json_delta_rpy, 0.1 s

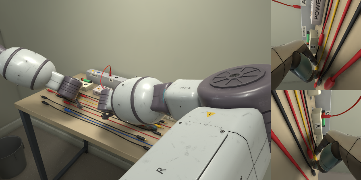R 817 -226 15, 4 -80 -60, 99 -5 13, 8, tips 17 39 152, 23 80 155, 9 54 93. L 822 313 14, 4 80 -60, -99 -6 -14, 6, tips 16 -40 152, 23 -79 155, 9 -54 93. Base. Camera 260 -314 483, 82 30 -48, 40 -91 11

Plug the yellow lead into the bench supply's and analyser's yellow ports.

{"right": {"position": {"x": 0.7, "y": -0.3, "z": -0.4}, "grip": 0.02, "thumb": {"thumb_x": -1.0, "thumb_y": 1.5, "thumb_z": 0.0}, "index": {"index_x": 0.0, "index_y": -2.2, "index_z": 0.1}}, "left": {"position": {"x": -1.0, "y": 0.2, "z": -0.1}, "grip": 0.01, "thumb": {"thumb_x": -1.5, "thumb_y": -2.1, "thumb_z": 0.0}, "index": {"index_x": 0.5, "index_y": 1.5, "index_z": 0.0}}}
